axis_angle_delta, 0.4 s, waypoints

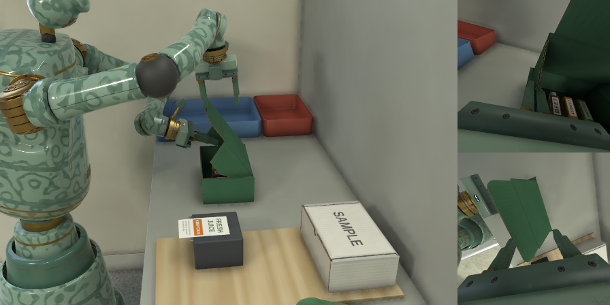R 551 -44 277, 12 3 -99, 98 -16 12, 76. L 537 85 104, 94 -1 -34, -1 -100 1, 2. Base. Camera 438 -1324 714, 9 90 -42, 99 -11 -1

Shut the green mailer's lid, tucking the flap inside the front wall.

right position: -0.3 0.9 -6.8; rotation: -0.41 0.26 0.87 7.7
left position: 0.0 -0.1 0.0; rotation: 0.45 -0.66 0.60 0.4; gripper: 0.0
base: 0.0 0.0 0.0
